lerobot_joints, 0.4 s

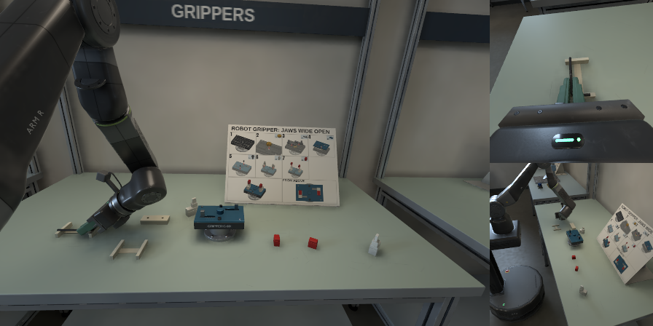R joints 0 57 87 65 65 41, 506 152 22, -6 82 -57, 100 7 0, 5. Torso joints 497. Base. Camera -1 -278 396, 95 0 -32, 1 -100 4
{"j1.pos": 0.5, "j2.pos": 56.9, "j3.pos": 86.9, "j4.pos": 64.8, "j5.pos": 65.1, "j6.pos": 40.5, "grip.pos": 4, "t1.pos": 497.4, "forward.pos": 0.0, "left.pos": 0.0, "turn_left.pos": 0.0}

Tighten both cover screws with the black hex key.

{"j1.pos": -0.2, "j2.pos": 52.6, "j3.pos": 88.0, "j4.pos": 62.4, "j5.pos": 64.5, "j6.pos": 42.8, "grip.pos": 0, "t1.pos": 497.5, "forward.pos": -0.2, "left.pos": 0.2, "turn_left.pos": 0.0}
